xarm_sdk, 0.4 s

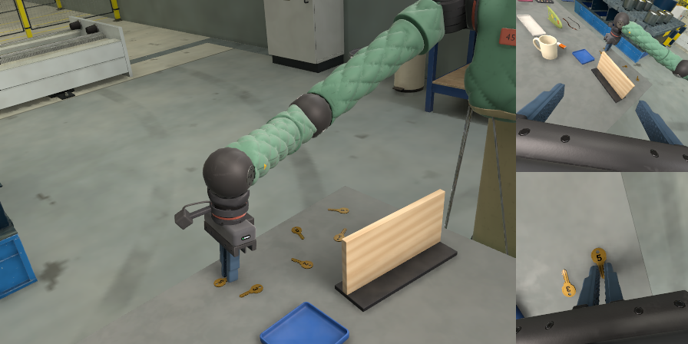R 1050 -283 13, 13 -4 -99, -30 -95 0, 9. L 802 279 299, 38 -79 -49, -87 -48 9, 110. Camera 1538 252 609, -66 -58 -47, -62 78 -10
right.set_servo_cartesian([1049.8, -282.7, 13.3, 180.0, -8.0, -17.5])
right.set_gripper_position(72)
left.set_servo_cartesian([802.0, 278.9, 299.4, 169.7, -60.3, -52.3])
left.set_gripper_position(850)

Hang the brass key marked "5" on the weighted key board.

right.set_servo_cartesian([1049.6, -283.6, 12.7, 179.9, -8.0, -17.5])
right.set_gripper_position(49)
left.set_servo_cartesian([802.0, 278.9, 299.5, 169.8, -60.3, -52.4])
